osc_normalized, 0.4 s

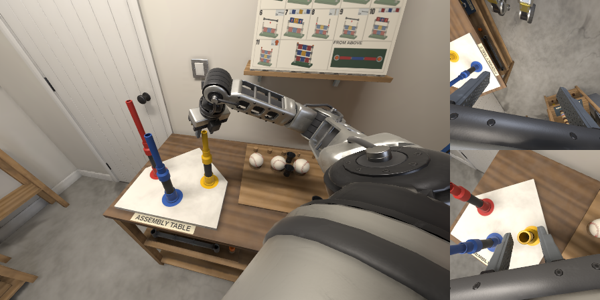R 476 -309 296, 49 -10 -87, -20 -98 0, 41. L 292 177 570, 0 0 -100, 0 100 0, 110. Base. Head -43 40. Camera 102 -58 587, 56 -52 -64, -68 -73 0

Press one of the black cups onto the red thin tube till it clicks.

[-0.127, -0.126, 0.197, -0.009, -0.013, -0.144, -0.27, 0.000, 0.000, 0.000, 0.000, 0.000, 0.000, -1.00, 0.000, 0.000, 0.000, 0.000, 0.000]
